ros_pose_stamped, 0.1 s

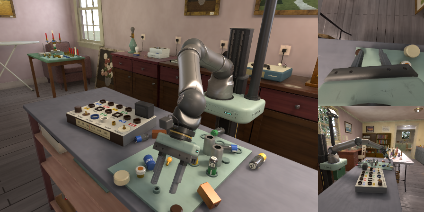R 805 275 74, 57 11 -82, 17 -99 -1, 46. Base. Camera 1118 555 460, -67 -65 -37, -70 71 2
pose: {position: {x: 0.8045, y: 0.2751, z: 0.0742}, orientation: {x: -0.950, y: -0.078, z: -0.302, w: 0.033}}
gripper: {position: 0.0463}
base: {forward: 0.0000, left: 0.0000, turn_left: 0.000}

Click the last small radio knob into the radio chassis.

pose: {position: {x: 0.8088, y: 0.3145, z: 0.0658}, orientation: {x: -0.945, y: -0.094, z: -0.311, w: 0.034}}
